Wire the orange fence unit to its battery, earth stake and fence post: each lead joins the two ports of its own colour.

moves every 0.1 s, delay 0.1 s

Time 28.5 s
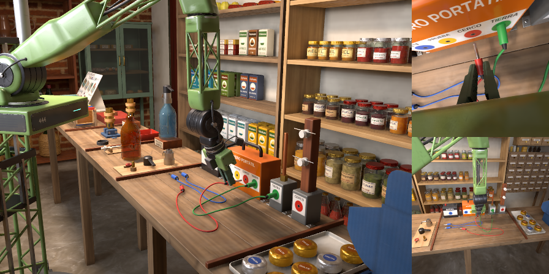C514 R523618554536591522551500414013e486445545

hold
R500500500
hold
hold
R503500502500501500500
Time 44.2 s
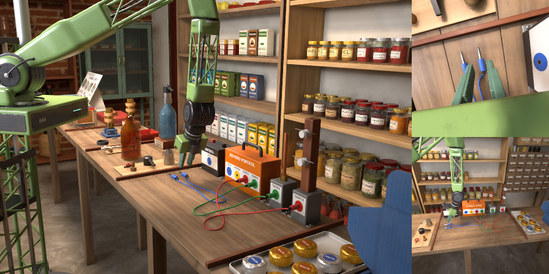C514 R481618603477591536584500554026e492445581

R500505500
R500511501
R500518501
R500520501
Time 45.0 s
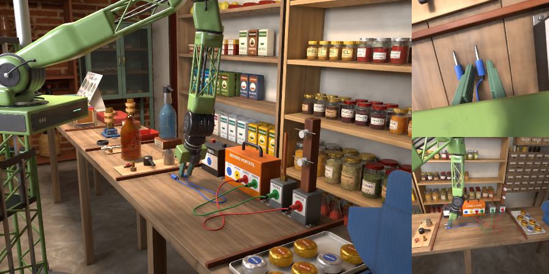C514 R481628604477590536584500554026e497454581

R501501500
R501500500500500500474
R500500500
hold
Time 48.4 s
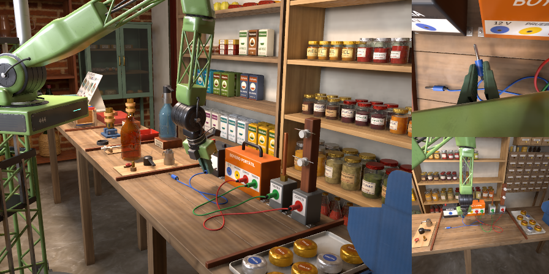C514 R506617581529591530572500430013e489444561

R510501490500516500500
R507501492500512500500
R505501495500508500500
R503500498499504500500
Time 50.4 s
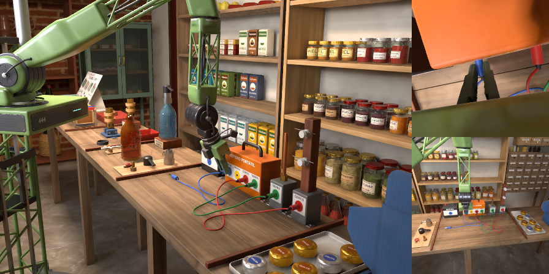C514 R521617582537590522550500414013e491445569

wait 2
R505500502
R502500500
R500500500
R500500500501500499513
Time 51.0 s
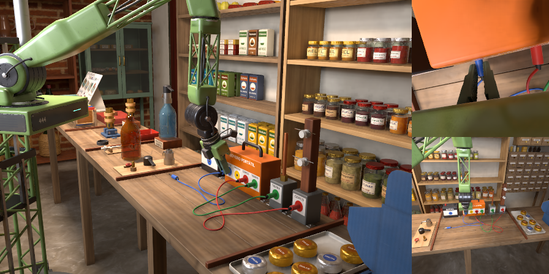C514 R521617582538590522550500414013e491445569

hold
hold
hold
hold
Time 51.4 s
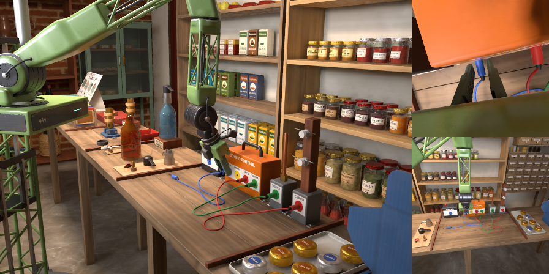C514 R521617582538590523550500414026e491445568

hold
R497494499
R494488497500499500500
R490484497500496500500
R486486499500493500500
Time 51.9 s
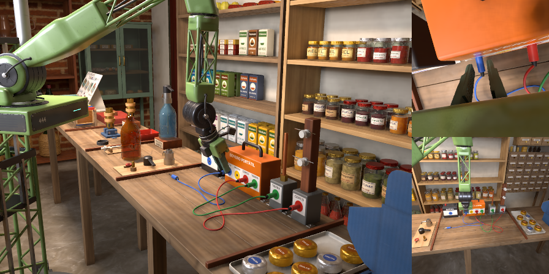C514 R519614581538590523551500414026e490443568

R483492502500489500500
R483497504500485500500
R483502506500482500500
R482503508500481501500
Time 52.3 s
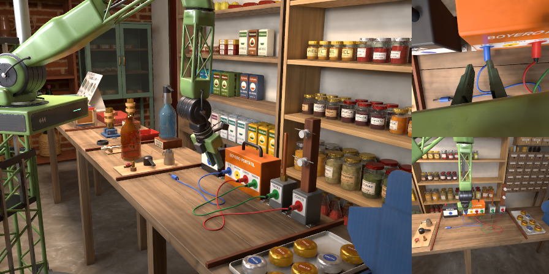C514 R512611582533590529566500425026e487439565

R481503508500481501500
R482503507500481500500
R482503507500481500500
R482503507500481500500
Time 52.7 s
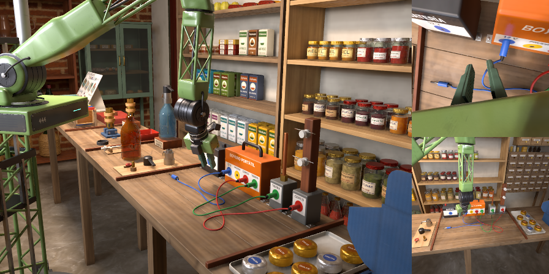C514 R504613585524590537585500447026e487440562

R481503507500481500500
R481503507500481501500
R482503507499481501500
R482503507499481500500
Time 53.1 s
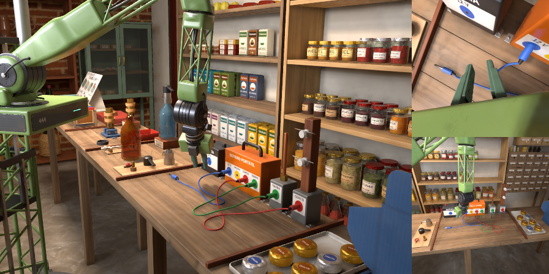C514 R496614589512590542596500472026e488441562

R481503507500481500500
R481503506500481500500
R481503506500481500500
R481503507500481501500
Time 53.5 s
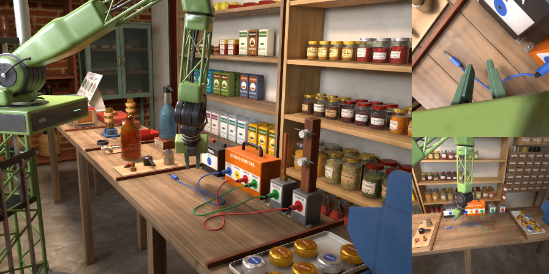C514 R489615591500590543600499501026e489442564

R481503507500481501500
R482503507499481500500
R482503506499481500500
R482503506500481500500
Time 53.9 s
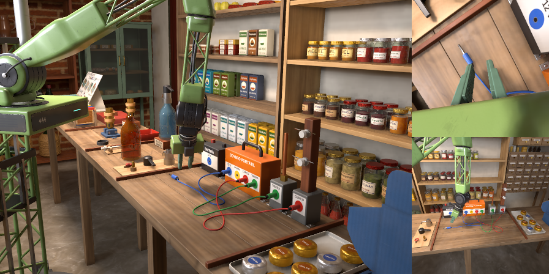C514 R481616594488591541596500529026e490443567

R482502506500482500500
R484502505500484500500
R488502504500488500500
R492501502500492500500
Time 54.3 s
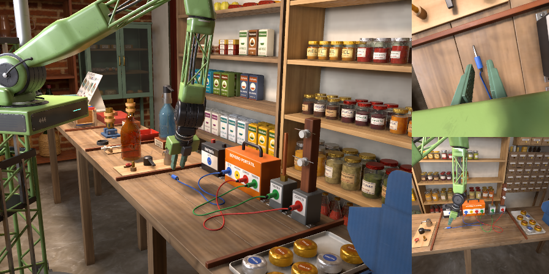C514 R474617596478591536586499552026e491444572

R495500502500496500500
R498500501500498500500
hold
hold
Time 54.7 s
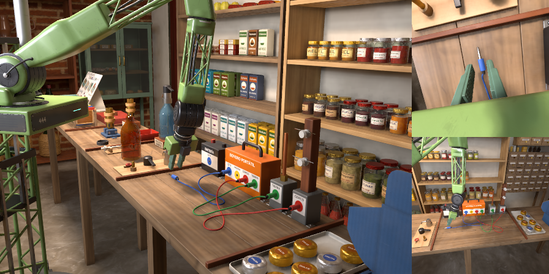C514 R472617597476591535582499557026e492445574

hold
R500505501
R500511501
R500518501
R500521501
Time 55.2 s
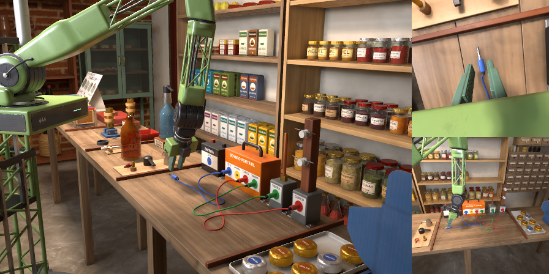C514 R472620597476591535582499557026e493447574

R500518500
R500513500
R500507500
R500504500
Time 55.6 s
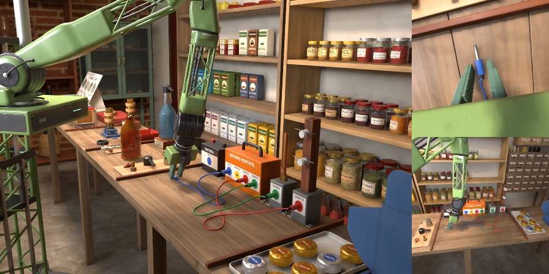C514 R472627597476591535582500557026e497455574

hold
hold
R501500500499500500474
hold
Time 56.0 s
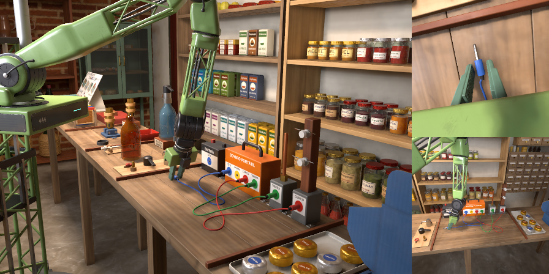C514 R472628597476591535582500557026e497456574

hold
hold
hold
hold
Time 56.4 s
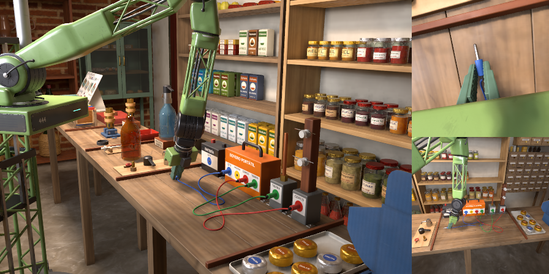C514 R472628597476591534582500557014e497455575

hold
hold
R500493500
R500487500
R501481501500503500500
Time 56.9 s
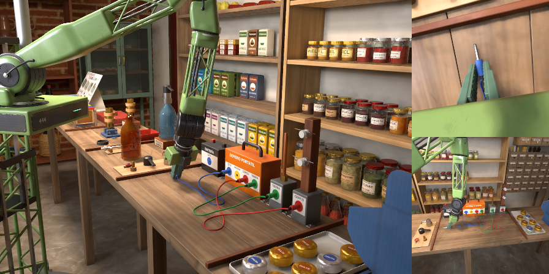C514 R472626597476591534582500557013e497454575

R502481502501507501500
R505485502501511501500
R507491503500515500500
R508496505500518500500
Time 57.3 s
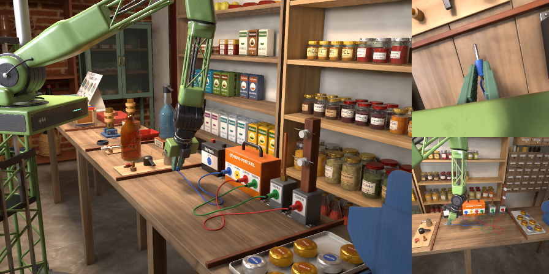C514 R474619598480591538589500546013e493447574

R509497504500519500500
R509497503500519500500
R508497504500519499500
R509497504500519499500
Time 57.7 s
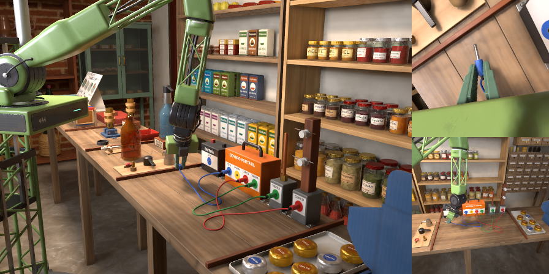C514 R477618600491591541598500520013e492445573

R509497504500519500500
R509498504500519500500
R509498504500519500500
R509498504500519500500
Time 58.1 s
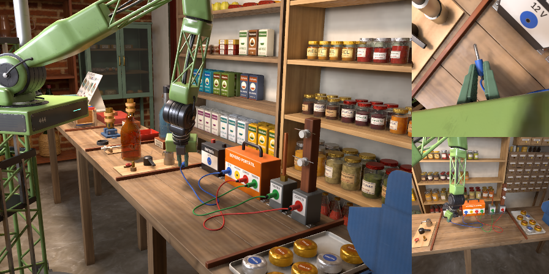C514 R481617602504591542600500491013e492445573

R508499503500519500500
R508500503500519500500
R509499503500519500500
R509499503500519499500
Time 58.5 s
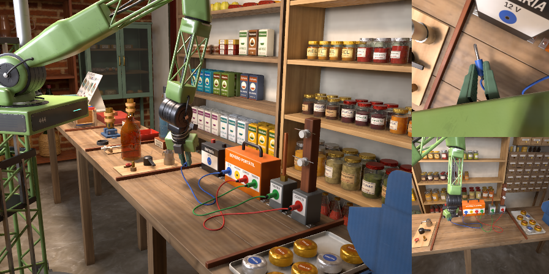C514 R485617603515591539593501464013e492445576

R508500504500519499500
R508501504500519500500
R509501503500519500500
R509501502500519500500
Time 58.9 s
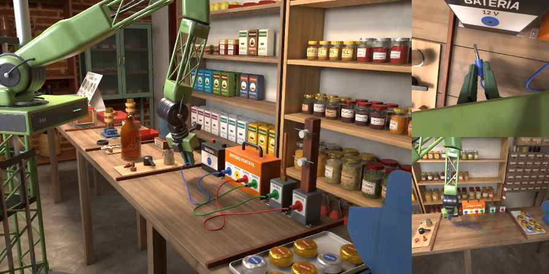C514 R488617605526591534579500439013e493445582

R508501503500519500500
R507501503500518500500
R507501502500516500500
R505501502500512500500
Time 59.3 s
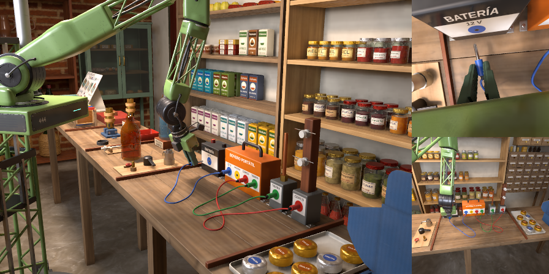C514 R492617605534591526560501420013e493446588

R503501502499508500500
R502501501499505500500
hold
hold
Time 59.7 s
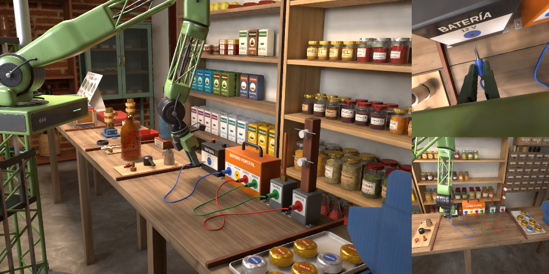C514 R493617606536591521550500414013e493447593

hold
R503500502
R507500505
R510500506
R510500506500501500500
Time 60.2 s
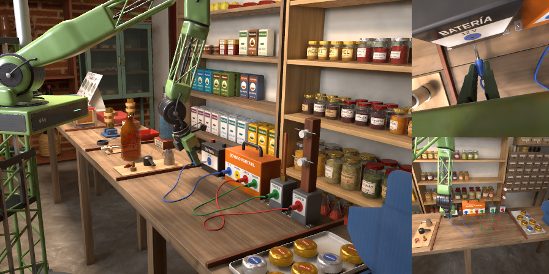C514 R495617607536591521550500414013e493446595

R512500507
R514500508
R514500508
R514500508
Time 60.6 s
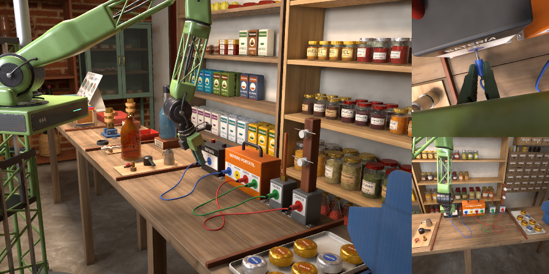C514 R499618610536591521550500413013e493445598

R513500507
R514500507
R511500505
hold
